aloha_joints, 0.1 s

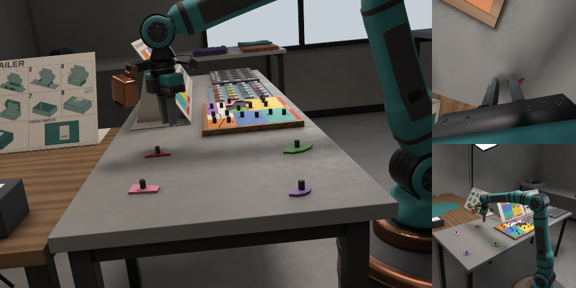R joints -18 12 95 0 74 -34, 731 221 76, 0 -1 -100, -79 61 -1, 22. Camera 377 1248 331, 21 -93 -30, -98 -19 -9
[-0.321, 0.202, 1.654, -0.008, 1.284, -0.590, 0.20]

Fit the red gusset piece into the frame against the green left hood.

[-0.381, 0.257, 1.603, -0.001, 1.276, -0.502, 0.20]
